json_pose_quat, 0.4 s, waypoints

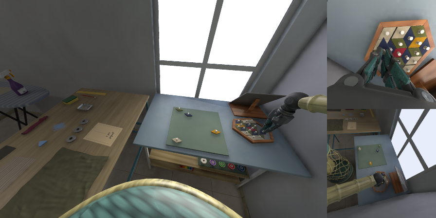R 823 -365 97, 0 1 -100, 78 63 1, 10. Camera 125 37 669, 67 33 -67, 45 -89 0
{"arm": {"position": [0.823, -0.365, 0.097], "rotation": [0.005, -0.429, -0.903, -0.005], "gripper": 0.010}}

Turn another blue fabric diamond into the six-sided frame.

{"arm": {"position": [0.846, -0.418, 0.070], "rotation": [0.001, -0.397, -0.918, -0.004], "gripper": 0.000}}
